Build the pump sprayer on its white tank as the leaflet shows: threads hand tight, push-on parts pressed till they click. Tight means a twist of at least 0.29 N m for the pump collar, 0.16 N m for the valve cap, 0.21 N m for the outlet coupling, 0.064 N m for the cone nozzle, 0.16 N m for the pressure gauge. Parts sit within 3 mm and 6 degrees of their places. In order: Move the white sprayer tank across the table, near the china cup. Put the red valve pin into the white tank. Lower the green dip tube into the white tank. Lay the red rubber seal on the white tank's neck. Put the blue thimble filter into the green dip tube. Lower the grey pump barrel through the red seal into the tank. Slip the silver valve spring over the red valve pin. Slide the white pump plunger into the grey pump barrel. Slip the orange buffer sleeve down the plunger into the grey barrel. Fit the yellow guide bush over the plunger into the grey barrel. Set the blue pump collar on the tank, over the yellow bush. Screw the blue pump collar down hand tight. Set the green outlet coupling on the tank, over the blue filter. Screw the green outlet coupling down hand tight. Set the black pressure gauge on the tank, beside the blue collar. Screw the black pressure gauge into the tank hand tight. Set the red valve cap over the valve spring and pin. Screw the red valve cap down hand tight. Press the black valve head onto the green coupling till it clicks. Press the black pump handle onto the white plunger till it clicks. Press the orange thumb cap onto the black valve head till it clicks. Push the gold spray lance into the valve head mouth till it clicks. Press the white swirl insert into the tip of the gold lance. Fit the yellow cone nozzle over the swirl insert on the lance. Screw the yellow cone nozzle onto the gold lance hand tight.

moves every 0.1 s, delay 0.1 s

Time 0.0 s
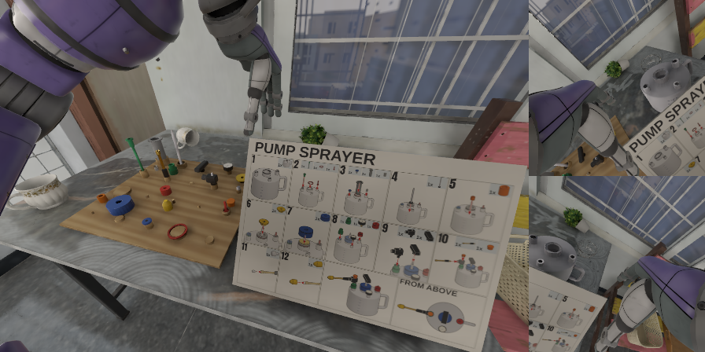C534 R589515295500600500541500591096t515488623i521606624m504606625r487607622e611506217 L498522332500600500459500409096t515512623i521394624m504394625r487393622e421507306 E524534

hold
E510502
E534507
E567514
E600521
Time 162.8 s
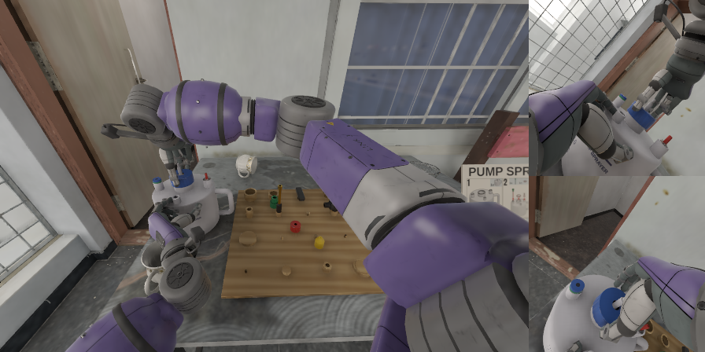C531 R438563361501600500479500598070t515504624i523589626m506589625r490540566e518521331 L444575341507513599598520490041t515492625i515415625m506456575r490460566e430581228 E452531

R499500500499455501500
R500500501499455501500
R500500501499455501500e513507502
R500500501499455501500
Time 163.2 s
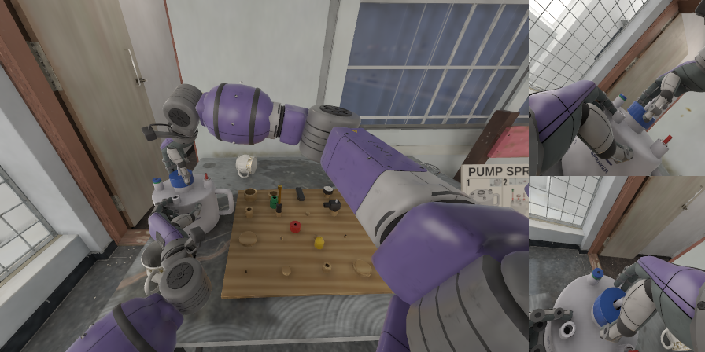C531 R438563360501600500416501555070t515504624i523589626m506589625r490540566e531526333 L444575341507513599598520490041t515492625i515414625m506456575r490460566e430581228 E452531

R500500500499455500500 L500502500
R500501500499454500500
R500501500500456501500
R501501500500458501500
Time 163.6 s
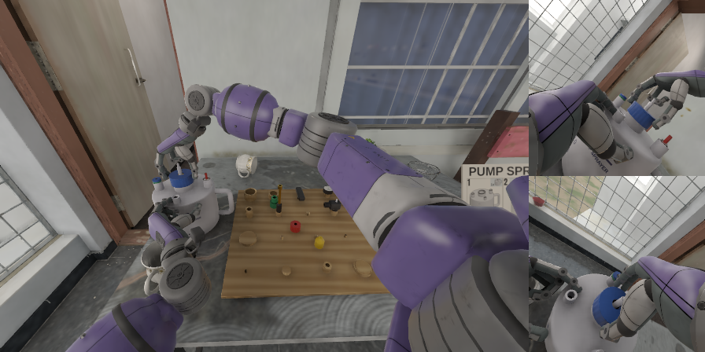C531 R438563360501600500401501488070t515504624i523589626m506589625r490540566e523529333 L445575341507513599598520490042t515492625i515414625m506456575r490460566e430581227 E452531

R501501501500461500500
R500501500500473500500 Li498502500
hold
hold
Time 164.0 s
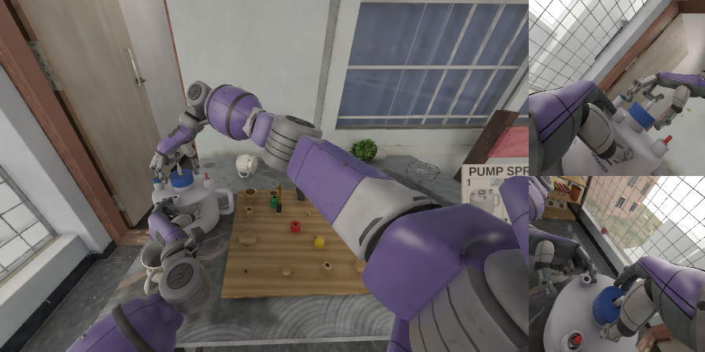C531 R438563360499600500416499445070t515504624i523589626m506589625r490540566e510528329 L445575341507513599598520490041t515492625i515415625m506456575r490460566e430581227 E452531

R500500500500500499500
hold
hold
R500500501t500502500m501499500
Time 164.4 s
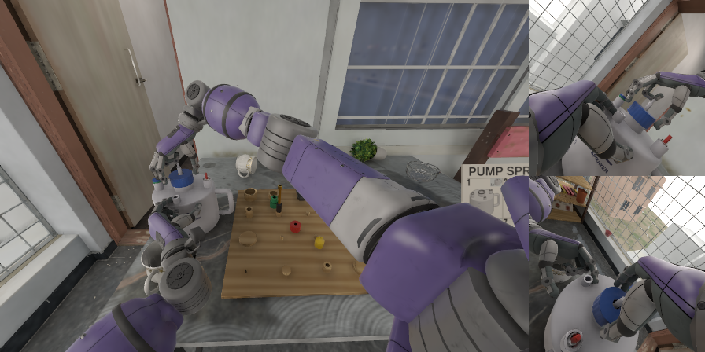C531 R438563360500600500417499444070t515504624i523589626m506589625r490540566e509528329 L445575341507513599598520490042t515492625i515414626m506456575r490460566e430581227 E452531

Rt500506500i500496500m501495500
hold
Rt500506500i500496500m500495500
Rt500500501i500496500m500496500
R499500500500502500500i500496500 Li498503500
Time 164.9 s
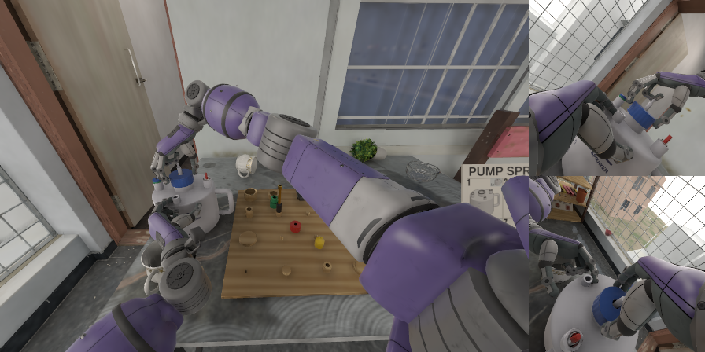C531 R438563360500600500417500444061t515508624i523585626m507584625r490540566e509528328 L445575341507513599598520490042t515492625i515414626m506456575r490460566e430581227 E452531

R499500501500514499500t500507500i500498500e521501507
R500501501500528499500t501518499i500496500m499494499r500500497
R501501500500538500500t502526496i500492499m499491498
R500500500500545501500i499490499m500490498r500500497
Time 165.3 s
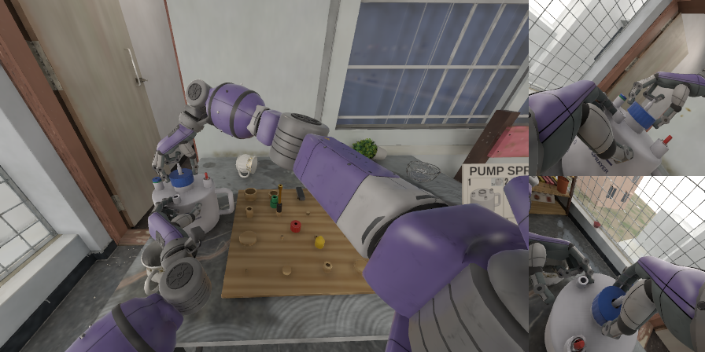C531 R438563360501600500407501463057t514510625i523582626m506582625r490540565e517528331 L445575341507513599598520490041t515492625i515415626m506456575r490460566e430581227 E452531

R499500499500548501500t503524496i499488498m500488497r500500497e534491504
R499500499500547501500t503519497i499491499m500490498
R499500499500549501500t503515499i500494500m500493499r500500497
R499500499500549500500t504512499i500496500m500495499r500501497
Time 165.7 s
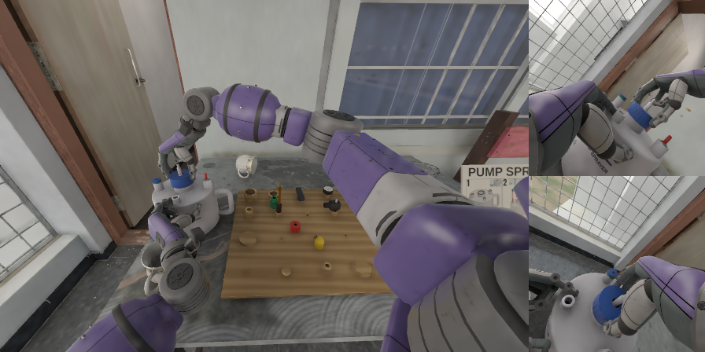C531 R438564360500600499408501540056t513511624i523582625m506582625r490540561e532525333 L444575341507513599598520490041t515492625i515415626m506456575r490460566e430582227 E452531

R498500500501551500500t504510500i500497500
R498500500501552500500t504508500i499495500m500495500r500501498e470487496
R498500500500554499500r500501498
R499500500500554499500t504511499m500494499
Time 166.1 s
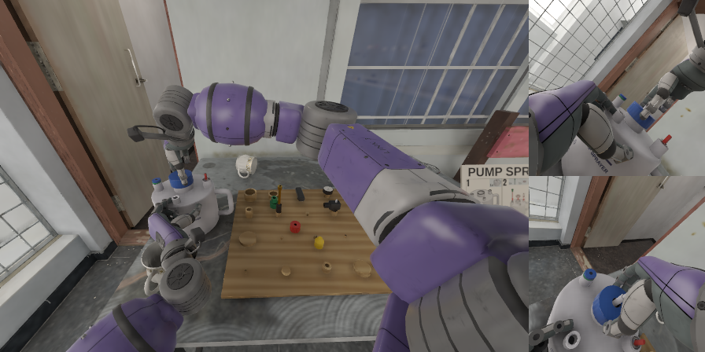C531 R438564360500600499462501593057t513511624i523583625m506582625r490541558e521521331 L444575341507513599598520490042t515492625i515414626m506456575r490460566e430582228 E452531

R499500500501555499500t504515499i499493500m500492499r500501499 Li499503499
R499500500501554499500i499493499m500492498e447496479
R499500500500554499500
R499500499500547499500
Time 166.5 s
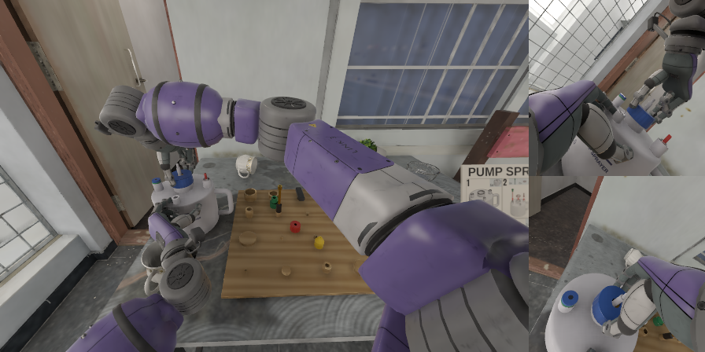C531 R438564360499600499533501594056t514510624i523582626m506581625r490542556e505520326 L444576341507513599598520490042t515492625i515414625m506456575r490460566e430582227 E452531

R500500499500537498500t503514499i500494500m500494499
R500500499500523498500
hold
Rt501512499 Li498503501
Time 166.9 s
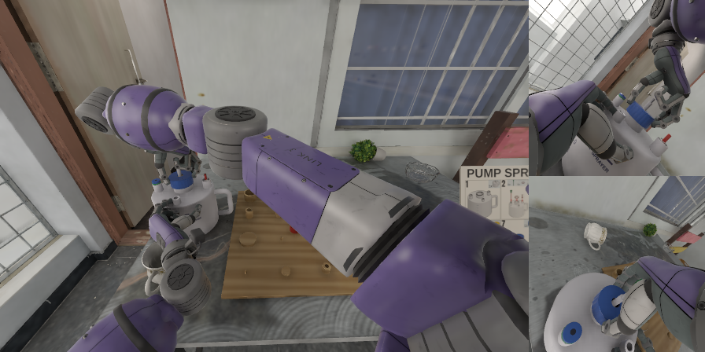C531 R438565360500600499578500562056t516511625i523583626m506582625r490543556e487523315 L444576341507513599598520490042t515492625i515414625m506456575r490460566e430582227 E452531

hold
Rt500509499i499495499m500496499
R500500500500501500500t500503500i500498500m500498500
Rt500499500i500501500m500501500
